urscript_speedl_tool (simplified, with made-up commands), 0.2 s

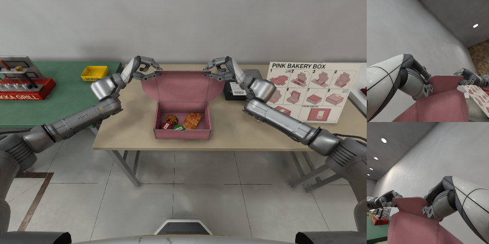R 101 389 569, -91 35 24, -20 -85 50, 0, tips 17 43 133, 26 59 136, 8 54 135, -11 44 64. L -104 388 571, 91 35 23, -20 84 -50, 0, tips 17 -43 132, 24 -58 135, 4 -53 132, -11 -45 62. Base. Head 0 52. Camera 679, 0 79 62, 100 0 0

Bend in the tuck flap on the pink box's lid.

right: speedl(in_tool([0.011, -0.030, 0.003, -0.24, -0.17, -0.67]), a=5)
right: rq_move(254)
right: set_thumb([0.000, 0.000, 0.000])
right: set_index([0.001, 0.004, 0.005])
right: set_middle([0.000, 0.000, 0.000])
right: set_ring([0.000, 0.003, -0.010])
left: speedl(in_tool([0.009, 0.033, 0.001, 0.26, -0.14, 0.69]), a=5)
left: rq_move(255)
left: set_thumb([0.000, 0.000, 0.000])
left: set_index([0.001, -0.012, 0.008])
left: set_middle([0.000, 0.000, 0.000])
left: set_ring([0.000, -0.003, -0.005])
set_base([0.000, 0.000, 0.00])
set_head([0.00, 0.00])
